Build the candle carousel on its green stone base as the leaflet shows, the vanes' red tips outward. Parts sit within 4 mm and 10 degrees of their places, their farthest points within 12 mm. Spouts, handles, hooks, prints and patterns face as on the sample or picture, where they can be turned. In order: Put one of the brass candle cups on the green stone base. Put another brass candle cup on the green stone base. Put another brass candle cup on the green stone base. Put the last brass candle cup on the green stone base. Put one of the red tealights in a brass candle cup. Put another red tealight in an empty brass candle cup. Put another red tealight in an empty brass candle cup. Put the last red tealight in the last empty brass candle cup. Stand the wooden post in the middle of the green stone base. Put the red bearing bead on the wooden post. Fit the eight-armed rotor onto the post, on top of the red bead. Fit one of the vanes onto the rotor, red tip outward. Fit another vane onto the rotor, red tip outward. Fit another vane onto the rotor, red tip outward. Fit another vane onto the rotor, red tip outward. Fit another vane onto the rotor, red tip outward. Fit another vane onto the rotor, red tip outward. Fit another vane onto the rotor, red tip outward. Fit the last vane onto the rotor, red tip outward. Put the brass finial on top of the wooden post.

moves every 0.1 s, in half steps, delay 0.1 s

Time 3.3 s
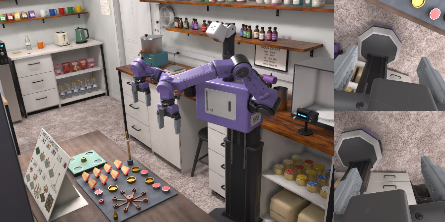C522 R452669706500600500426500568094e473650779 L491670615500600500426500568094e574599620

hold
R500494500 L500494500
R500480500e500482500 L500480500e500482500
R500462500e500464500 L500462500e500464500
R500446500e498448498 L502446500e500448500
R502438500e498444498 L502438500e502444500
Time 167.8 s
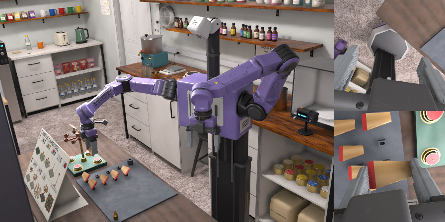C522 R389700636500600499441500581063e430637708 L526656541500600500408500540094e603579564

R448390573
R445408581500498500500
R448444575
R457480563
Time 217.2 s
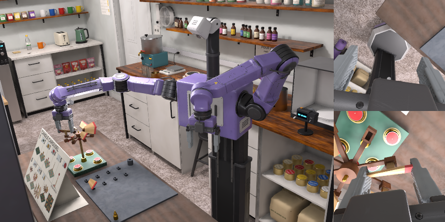C522 R348691671501600501401500516063e427633700 L525656541500600500408500540094e603579564

hold
R500498500
hold
hold
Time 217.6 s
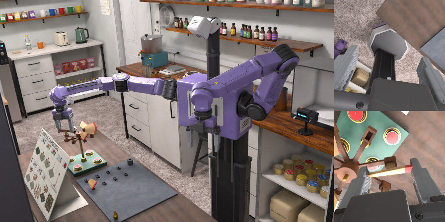C522 R348691671500600501401500516063e427633700 L526656541500600500408500540094e603579564

R500500500500500500510
R502500500500500500509
hold
hold
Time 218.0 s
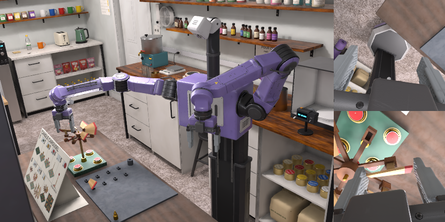C522 R348691672501600501401500516072e427633700 L526656541500600500408500540094e603579564

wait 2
R500480500
R500458500
R500428500
R503412495
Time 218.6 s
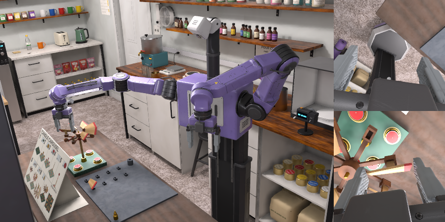C522 R348687672500600501401500516072e427632699 L525656541500600500408500540094e603579564

R521420468500504500500
R541442437500510498500
R561476408500518498500
R573502394500526500500
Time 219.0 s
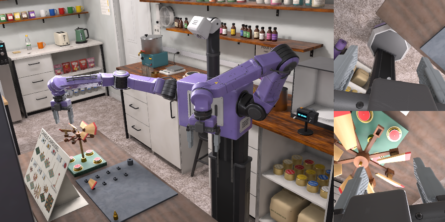C522 R351675667500600501402500518072e427629699 L526656541500600500408500540094e603579564

R578520387500530500500
R579526383500534500500
R581528384500534500500e495496485
R581528382498534500500e493494476
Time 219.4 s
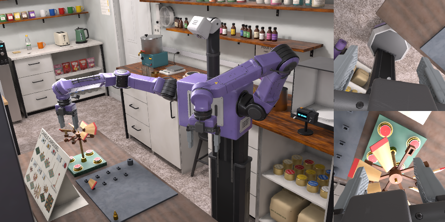C522 R363677649500600501406500534072e428628701 L526656541500600500408500540094e603579564

R579532383498534500500e492490468
R576536387498534500500e492484460
R573546392498532500500e489490453
R569558402498530500500e490492451
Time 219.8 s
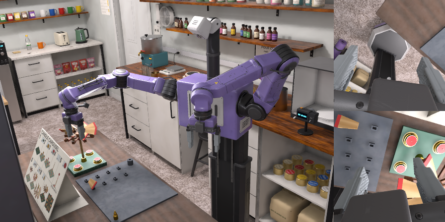C522 R377682628500600501416499553072e426626694 L526656541500600500408500540094e603579564

R561570412498530500500e490498449
R552580423498530500500
R544590435498528500500
R535596448498526500500
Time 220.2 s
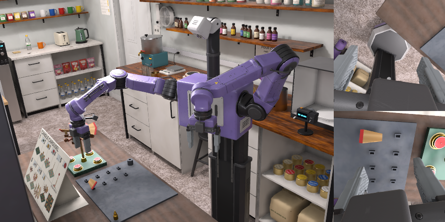C522 R387693613500600501426499567072e425625685 L526656541500600500408500540094e603579564

R526600462498526500500
R520602473498526500500
R512600482498522500500e494532470
R506594489500516500500
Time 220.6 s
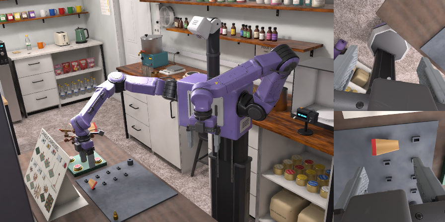C522 R391710607500600500437500578072e424629678 L526656541500600500408500540094e603579564

R503578495500510500500
R502558498
R502534500
hold
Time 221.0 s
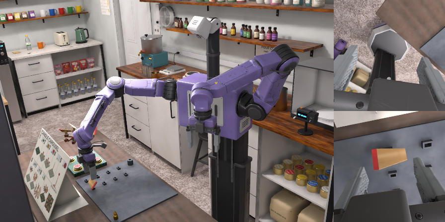C522 R392722606501600501442500581072e423633675 L525656541500600500408500540094e603579564

hold
hold
hold
R500512500
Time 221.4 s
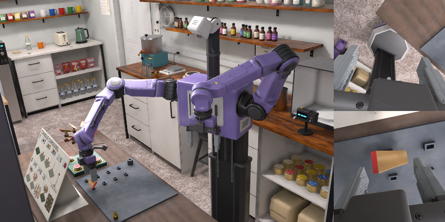C522 R392724606500600500442500581072e423633675 L526656541500600500408500540094e603579564

R500524500
R500538500500498502500
R500544500
R500540500
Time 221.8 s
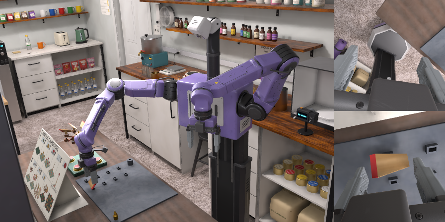C522 R392729606500600500441500581072e423635673 L526656541500600500408500540094e603579564

R500534500
R500520500
R500510500
hold
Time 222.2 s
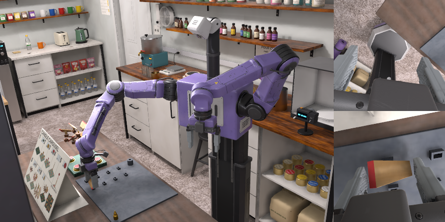C522 R392733606500600500441500581072e423636672 L526656541500600500408500540094e603579564

hold
hold
R500500500500500500480
hold
hold
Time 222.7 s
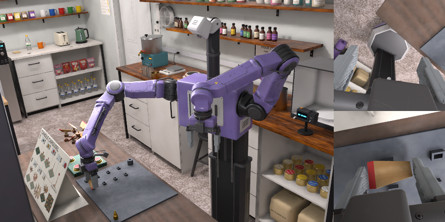C522 R392733606499600500441500581063e423636672 L526656541500600500408500540094e603579564

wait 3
R500484500
R500466500e499492514
R500442500498504500500
R499424504500508498500
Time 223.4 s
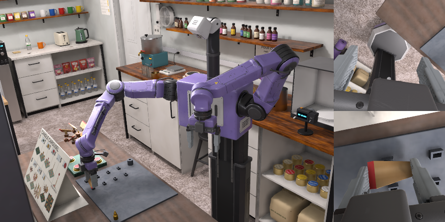C522 R392730606499600500441500581063e423635674 L525656541500600500408500540094e603579564

R496408507500520498500
R494400511500532498500
R489398514500542500500e506464532
R486400518502546500500e508466532
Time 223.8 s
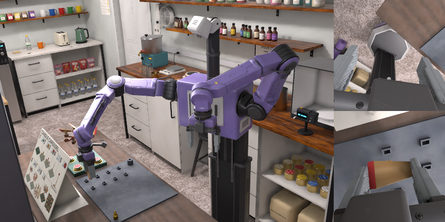C522 R391715607500600499452500588063e424628679 L526656541500600500408500540094e603579564

R481402525502546498500e508470530
R478406530502546498500e508472530
R472410537500548498500
R467414540500548500500
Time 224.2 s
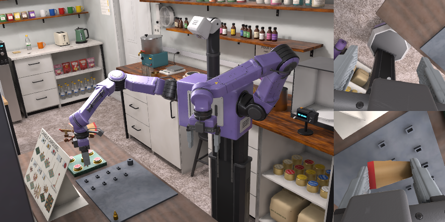C522 R388699611500600500477500597063e425624684 L526656541500600500408500540094e603579564

R462420547500548500500
R459426553502548500500
R455432560502548500500
R450440563502548500500
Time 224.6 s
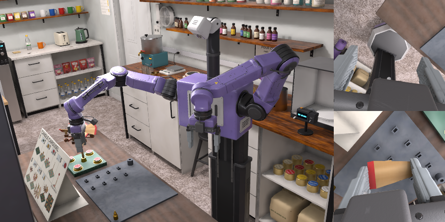C522 R382685619500600500505500600063e427620690 L526656541500600500408500540094e603579564

R448446567502546500500
R445454570502546498500e506502522
R442460574502546498500e505502517
R442468576502548500500
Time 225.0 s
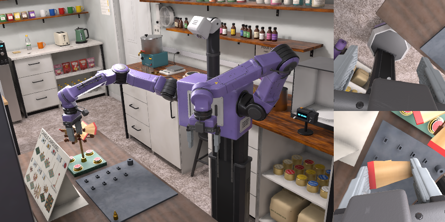C522 R373676630501600500532500595063e428620693 L526656541500600500408500540094e603579564

R439472577502548500500
R439478577502548500500
R439486579502548500500
R439496579502546502500
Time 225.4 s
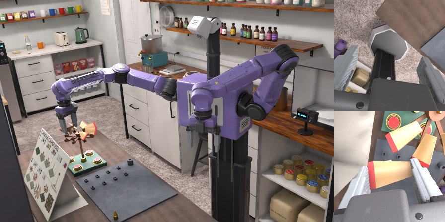C522 R364672642501600501554499584063e428619694 L526656541500600500408500540094e603579564

R442516576502546502500
R450536567502542500500
R464554548502534500500e491526494
R478562528500522500500
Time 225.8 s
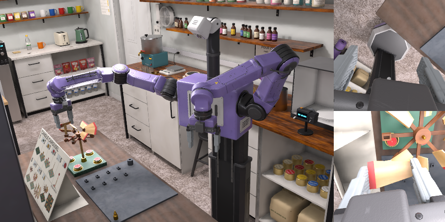C522 R354675656502600501576498565063e427621693 L526656541500600500408500540094e603579564

R489558512
R497548505500504502500
R500528502
hold
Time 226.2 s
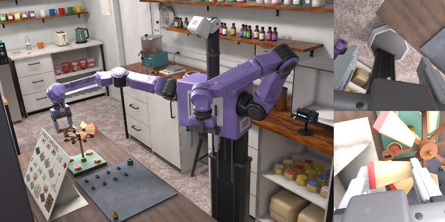C522 R352684658501600501580498559063e427625694 L525656541500600500408500540094e603579564

hold
hold
R500506498498498502500
R500514498497498504500
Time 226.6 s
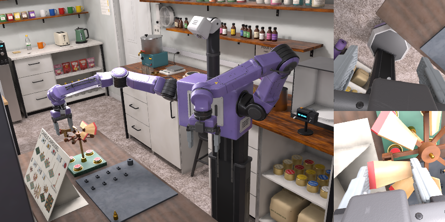C522 R351685658501600501580499560063e427625694 L526656541500600500408500540094e603579564

R500518500
R500520500
R500520502
R500520500
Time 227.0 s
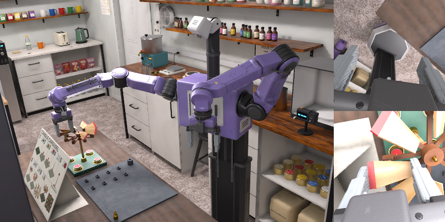C522 R351689658499600500580501560063e427626695 L526656541500600500408500540094e603579564

R500514500
R502510500
hold
hold
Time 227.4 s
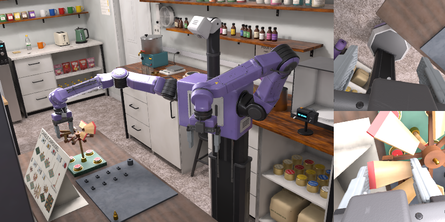C522 R351690658499600499580501560063e427626695 L526656541500600500408500540094e603579564

hold
R502512502
R502518502
R502524502
R502526502
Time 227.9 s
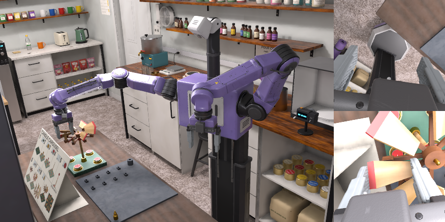C522 R351691658498600499580502560063e427626695 L526656541500600500408500540094e603579564

hold
hold
R501510506500502498500
R501504506
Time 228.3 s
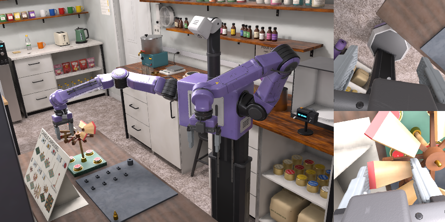C522 R351692657498600499580502560063e427627695 L526656541500600500408500540094e603579564

R500496508501504496500
R501490506
hold
R502492500
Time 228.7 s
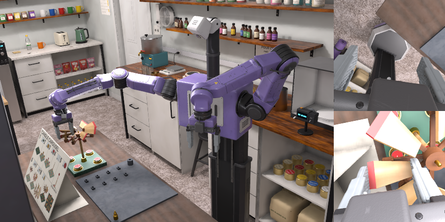C522 R351691658500600499581500559063e427626695 L525656541500600500408500540094e603579564

hold
hold
hold
hold
R500498500502500500510
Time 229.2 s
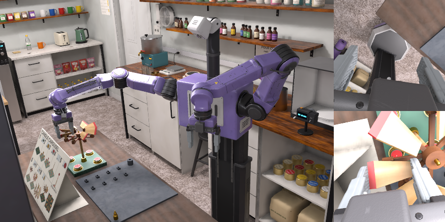C522 R351690658500600500581500559063e427626695 L526656541500600500408500540094e603579564

R500498500502500500509
hold
hold
hold
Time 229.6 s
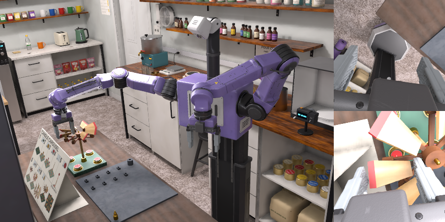C522 R351690658500600500581500559072e427626695 L526656541500600500408500540094e603579564

hold
R502482500
R502464498
R511440488
R522432470500498500500
R543448441500492500500e507480506
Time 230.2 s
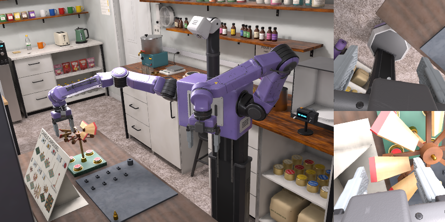C522 R352684657500600500581500559072e427623695 L525656541500600500408500540094e603579564

R560474414500484500500e504488503
R572502396500476500500e500496498
R578518389500472500500e498492487
R580528390500470498500e497492477
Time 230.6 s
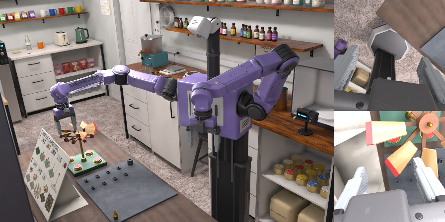C522 R362680643499600500575500566072e428621695 L526656541500600500408500540094e603579564

R580532390500470498500e497488467
R580534390498468498500
R580534390498468500500
R580534390498468500500
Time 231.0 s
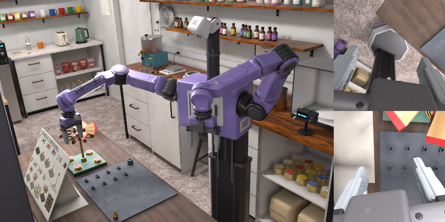C522 R375685625500600501562500578072e427619688 L526656541500600500408500540094e603579564

R580534390498470500500e496490438
R580534390498470500500e498492430
R580534390498470498500e499498424
R580532390500470498500e502500419
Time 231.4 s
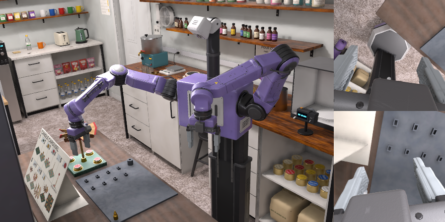C522 R386690609499600500549500587072e427617680 L526656541500600500408500540094e603579564

R580532390500470500500e505504413
R578534389500468500500e510506410
R578534389498468500500e515510407
R578534389498468500500e519516406
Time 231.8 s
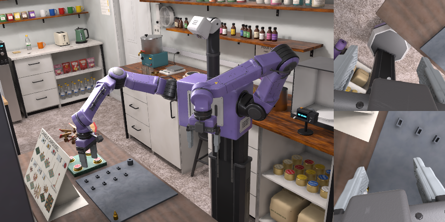C522 R401696588500600501531499595072e428618662 L526656541500600500408500540094e603579564

R577534391498470500500e523522405
R577534391498470500500e530524402
R577536393498470500500e534532403
R572542398498472500500e538542406
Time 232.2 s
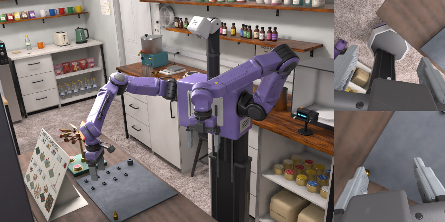C522 R414702570500600501513499599072e433622645 L526656541500600500408500540094e603579564

R568550406498472500500
R560558416498474500500
R552568427498476500500
R538576444500482500500
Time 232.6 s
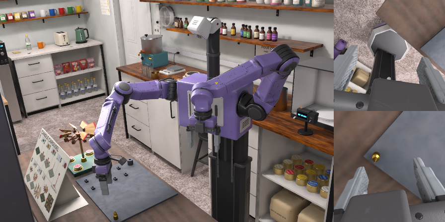C522 R425711554501600501497499600072e440630631 L526656541500600500408500540094e603579564

R526578460500486502500
R513568478
R504552491
R498530498
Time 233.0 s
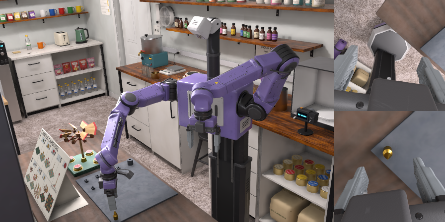C522 R430722548500600501490499599072e445638625 L526656541500600500408500540094e603579564

hold
hold
hold
R500512502500500500461
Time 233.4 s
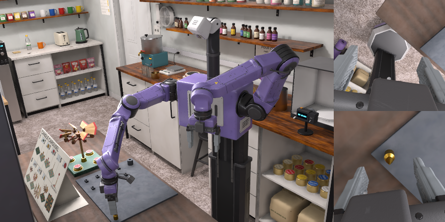C522 R429725547500600500490500599072e445640624 L526656541500600500408500540094e603579564

R500526502
R500540502
R498546500e509536494
R498548500e509542494
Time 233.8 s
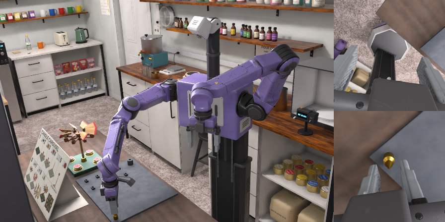C522 R429731548500600500490500599033e446643623 L526656541500600500408500540094e603579564

R500548500
R500542500498500500500
R500534500
R500522500
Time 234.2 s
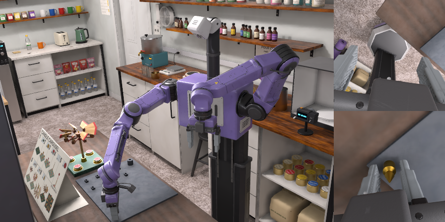C522 R429738548500600500490500599033e448649622 L526656541500600500408500540094e603579564

hold
hold
hold
R500500500500500500476
hold
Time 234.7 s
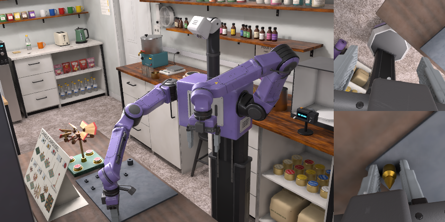C522 R429740548500600500490500599033e448650622 L526656541500600500408500540094e603579564

hold
hold
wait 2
R497482504
R494462509
